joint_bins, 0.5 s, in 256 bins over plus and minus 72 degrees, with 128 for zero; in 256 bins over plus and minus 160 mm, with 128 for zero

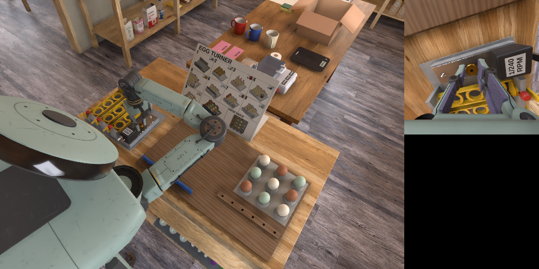R joints 10 101 -76 118 -73 96 -154, 483 321 61, -1 0 -100, -100 9 1, 25. Torso joints 620. Base. Camera 144 -388 985, 44 41 -80, 73 -68 4

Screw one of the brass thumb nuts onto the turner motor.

129 133 126 128 131 124 166 0 128 128 128 128
